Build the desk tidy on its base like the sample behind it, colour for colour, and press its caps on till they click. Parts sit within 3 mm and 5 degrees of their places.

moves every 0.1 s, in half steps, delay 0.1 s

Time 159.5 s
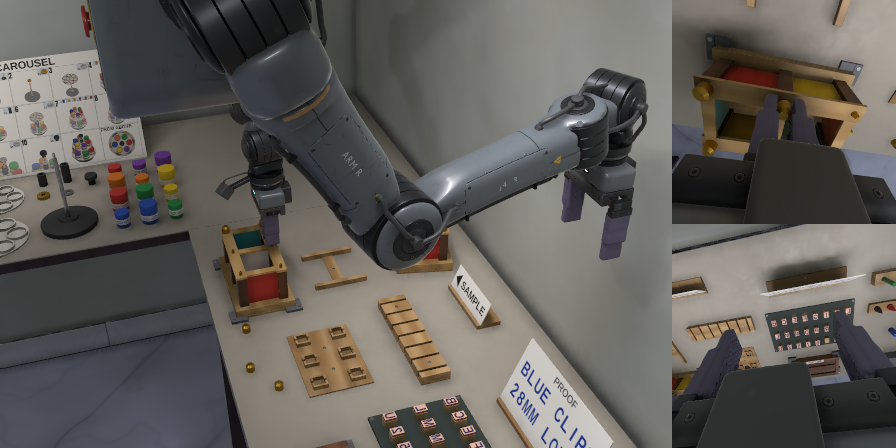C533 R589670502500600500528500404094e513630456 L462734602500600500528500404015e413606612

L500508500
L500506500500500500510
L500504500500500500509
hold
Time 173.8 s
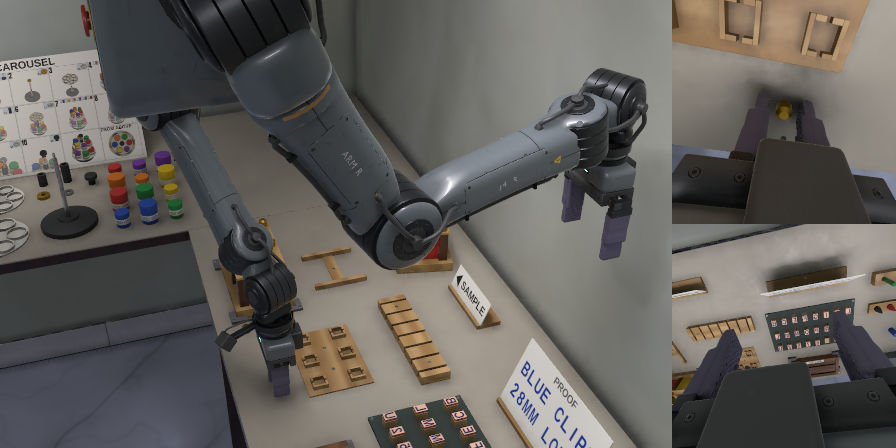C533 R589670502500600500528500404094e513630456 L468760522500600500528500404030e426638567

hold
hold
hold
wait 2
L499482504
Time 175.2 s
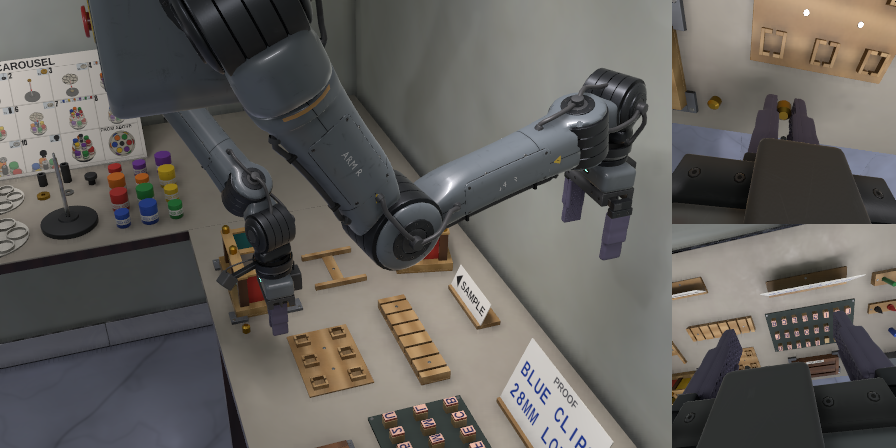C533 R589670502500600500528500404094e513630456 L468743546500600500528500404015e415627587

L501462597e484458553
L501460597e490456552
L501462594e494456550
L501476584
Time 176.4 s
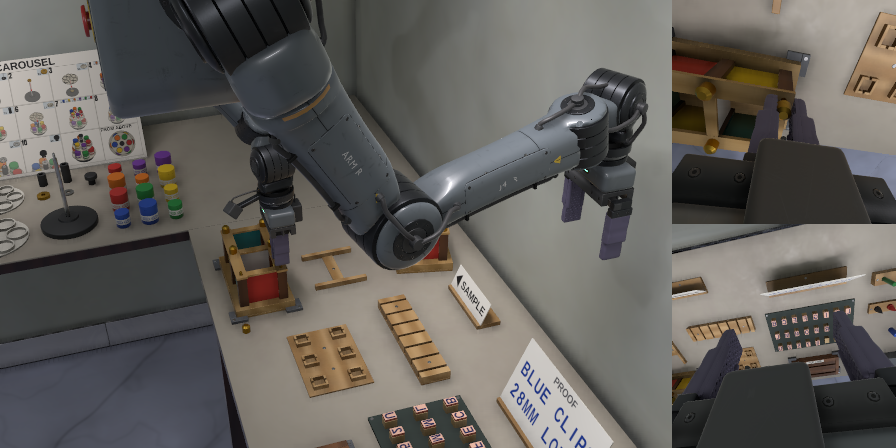C533 R589670502500600500528500404094e513630456 L468733583500600500528500404015e412613604

L498504499
L498506499
L501508498
L500508500
L500508500
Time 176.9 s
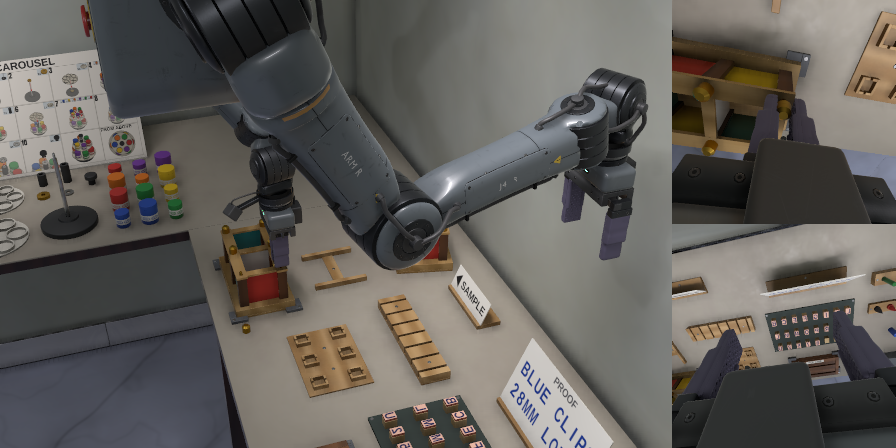C533 R589670502500600500528500404094e513630456 L468734583500600500528500404015e412614604

L500508500500500500510
L500506500500500500509
hold
hold
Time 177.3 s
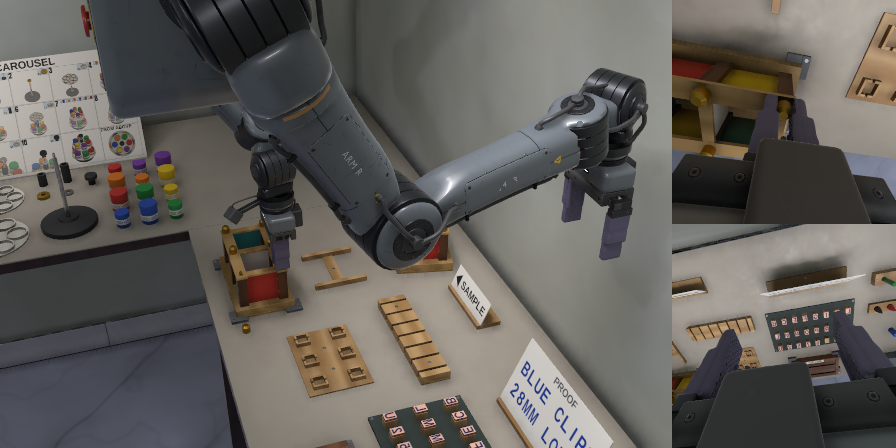C533 R589670502500600500528500404094e513630456 L468736583500600500528500404015e413615603

hold
hold
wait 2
L500484500
L500472500500500500476
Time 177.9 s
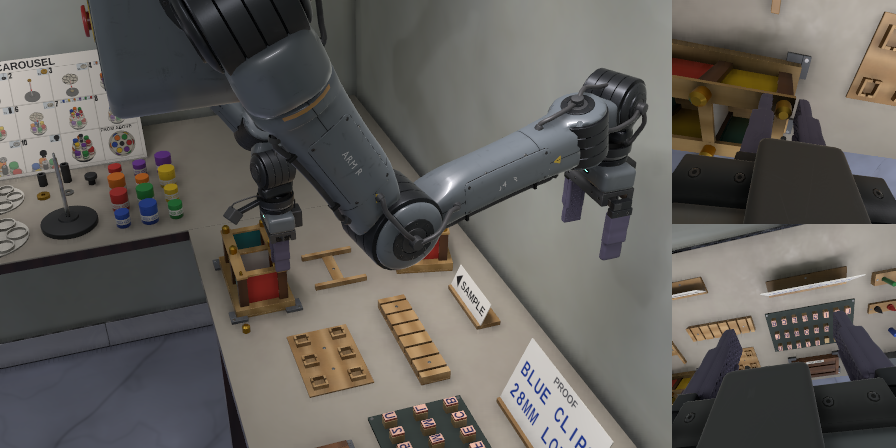C533 R589670502500600500528500404094e513630456 L468736583500600500528500404024e413615603

L499480502
L500494500
hold
hold
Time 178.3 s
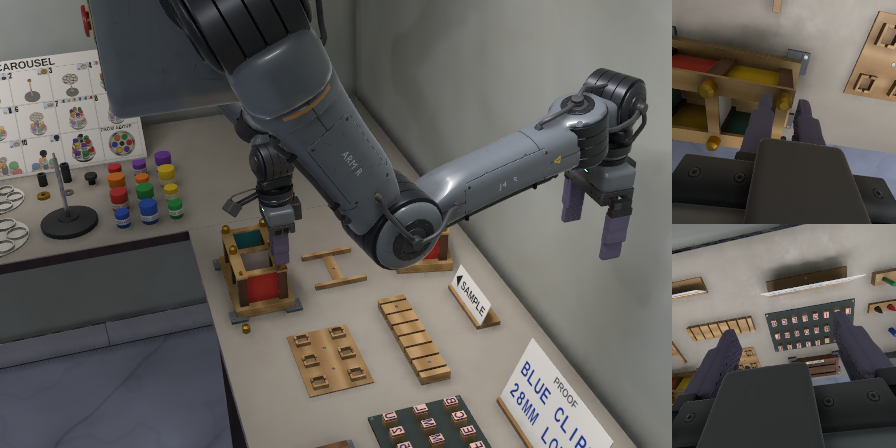C533 R589670502500600500528500404094e513630456 L468732583500600500528500404022e412613605

hold
hold
hold
hold
L500506500
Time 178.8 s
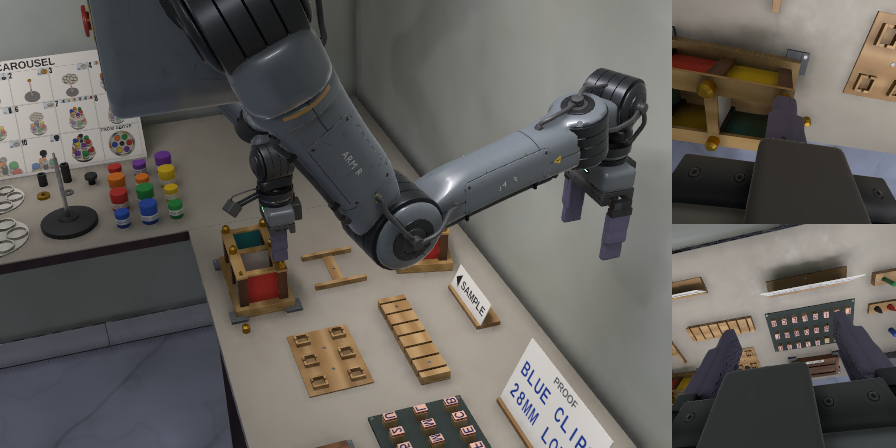C533 R589670502500600500528500404094e513630456 L468732583500600500528500404000e412613605

L498514499
L497516498
L494518498
hold
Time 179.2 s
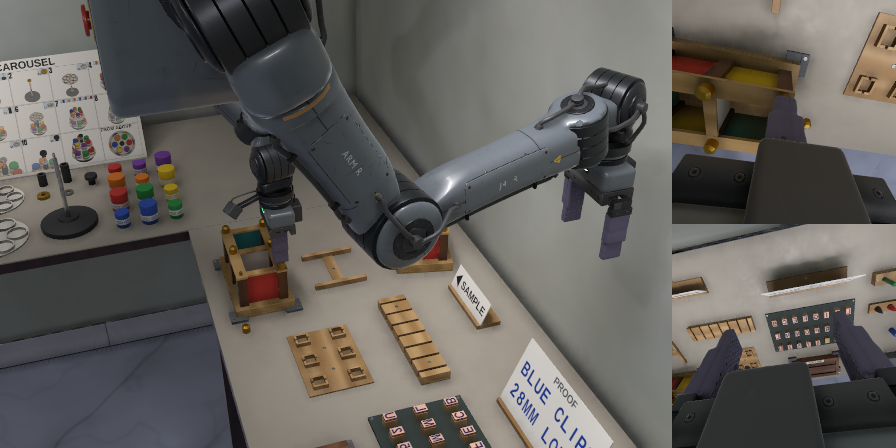C533 R589670503500600500528500404094e513630456 L468733583500600500528500404000e412613604

L495518496
hold
hold
L492502494499504502500
L487488491499512502530
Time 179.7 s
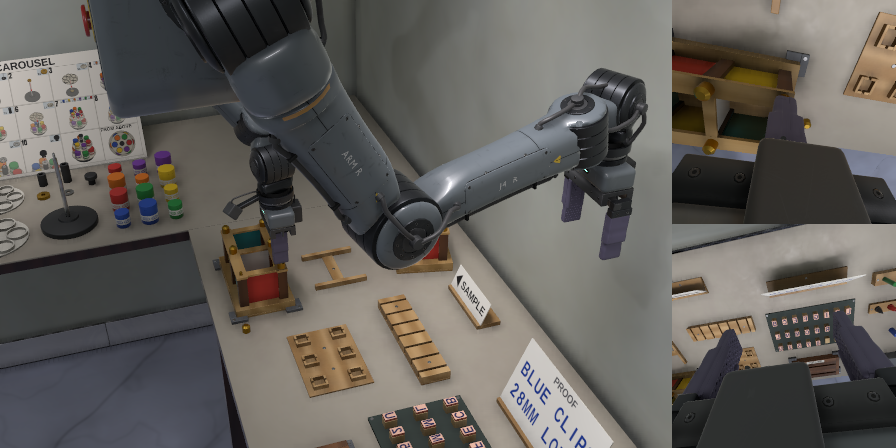C533 R589670503500600500528500404094e513630456 L468734583500600500528500404000e412614604

L486480485500524500500
L485482484500532500500
L482492480500536500500
L482498480500538500500
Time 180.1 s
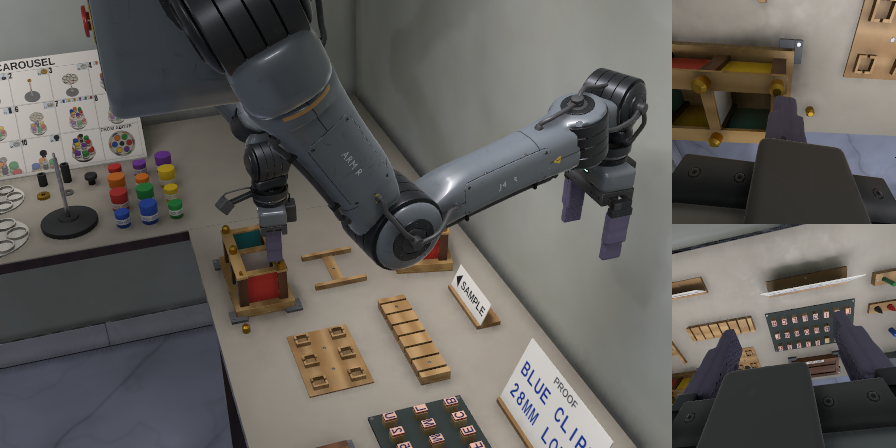C533 R589670502500600500528500404094e513630456 L465730580500600500512500401003e411611607

L484500478500538500500
L482502480500536500500
L481504479500536500500
L481506479500536500500
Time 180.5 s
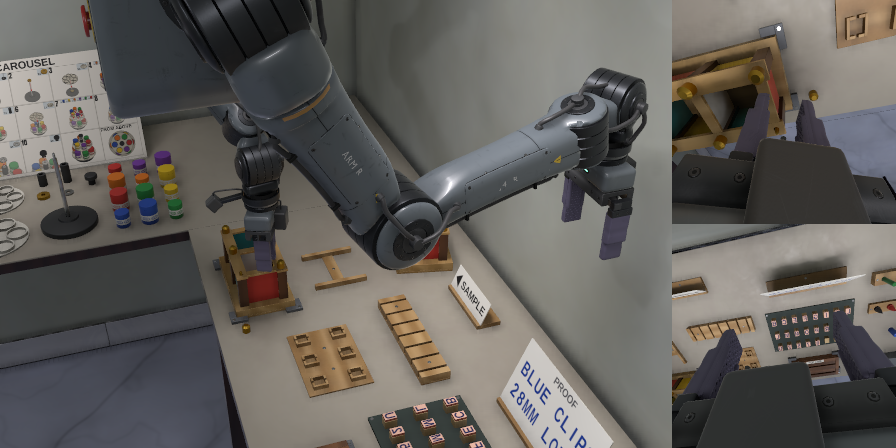C533 R589670502500600500528500404094e513630456 L461730575500600500484500401030e411609608

L484510478498536499500
L484512478498538499500
L482518480500538500500
L481528479500536500500
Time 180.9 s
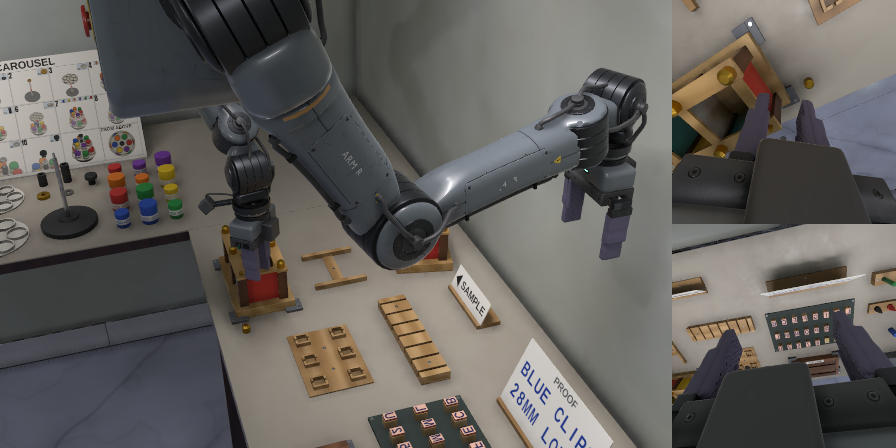C533 R589670502500600500528500404094e513630456 L457732570500600500457500410030e412609608

L484546478500536500500
L484562478500536500500
L482570480500536500500
L482568480500534500500
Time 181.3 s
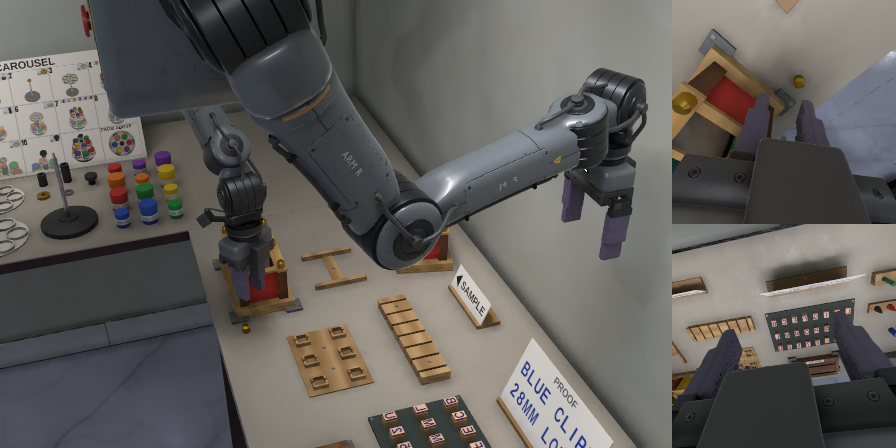C533 R589670502500600500528500404094e513630456 L453742566500600500433500425030e415615604

L488554486500526500500
L493536490500516500500
L497518498
L498506499
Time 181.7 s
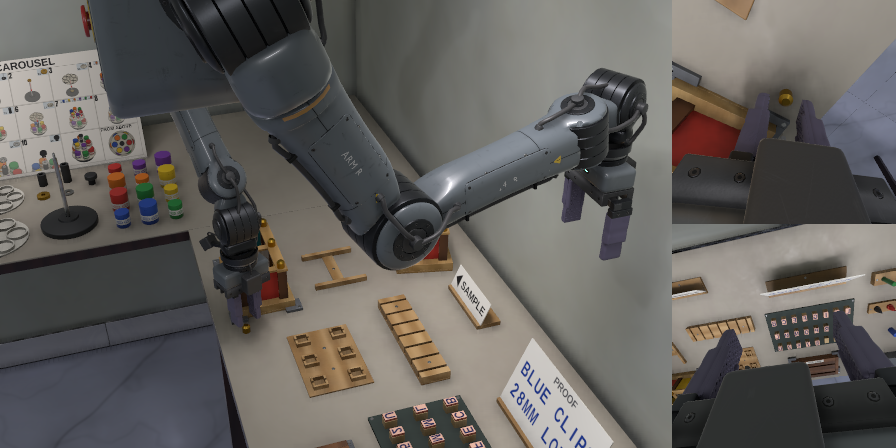C533 R589670502500600500528500404094e513630456 L451754562500600500420500440030e419622598

hold
hold
L500514500
L500526500
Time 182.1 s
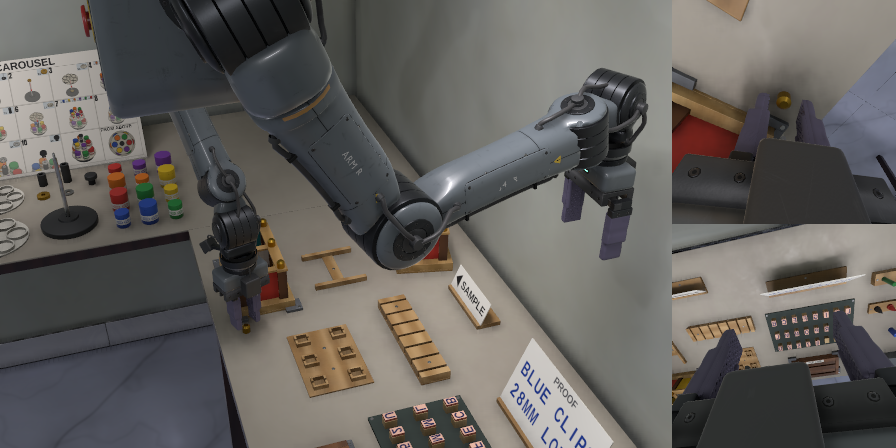C533 R589670502500600500528500404094e513630456 L450755562500600500420500440030e419623597

L501524498
L500514500
hold
hold
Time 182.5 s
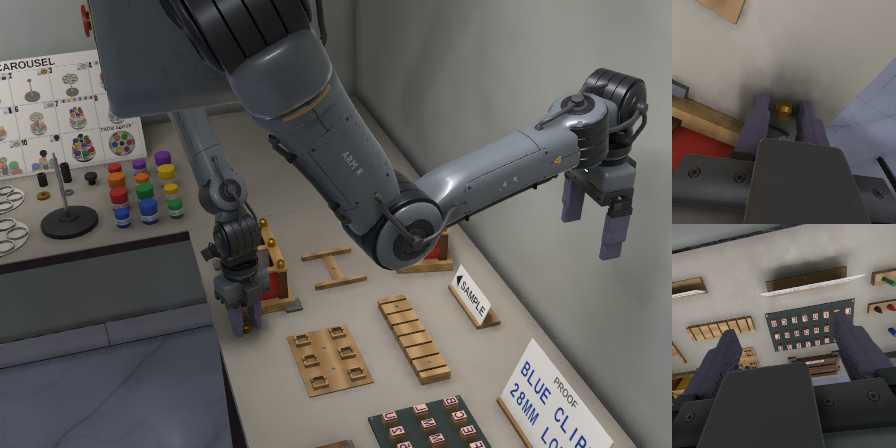C533 R589670502500600500528500404094e513630456 L451759562500600499420500440030e420625594

L500500500500502500470
hold
hold
hold
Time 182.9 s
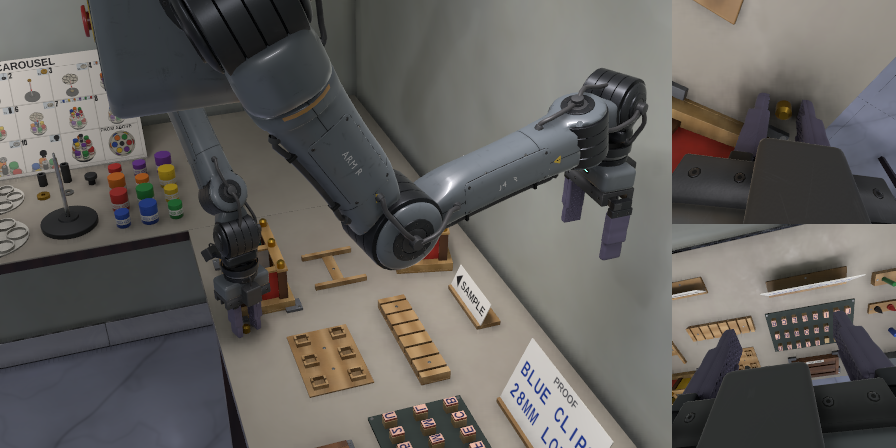C533 R589670502500600500528500404094e513630456 L451760562500600500419500441030e420625594

hold
hold
hold
hold
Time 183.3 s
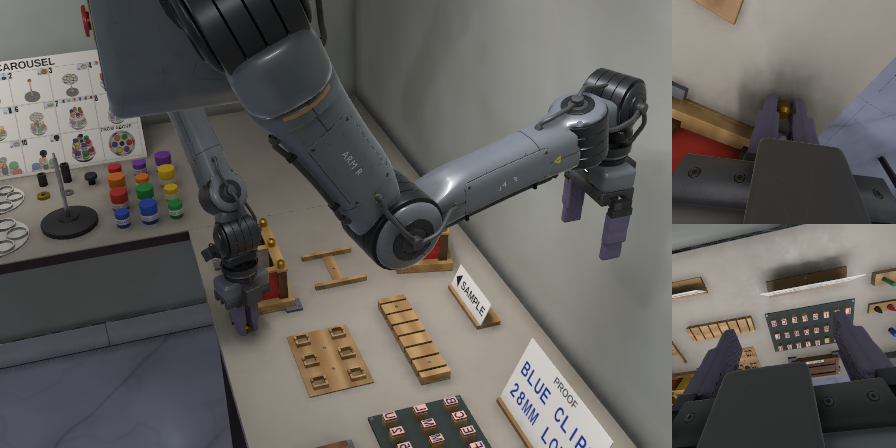C533 R589670502500600500528500404094e513630456 L451760562500600500419500441015e420625594

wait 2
L499482504500496500500
L500458507500490500500
L497430515500484500500e479456546
L497412518500480500500e476442557
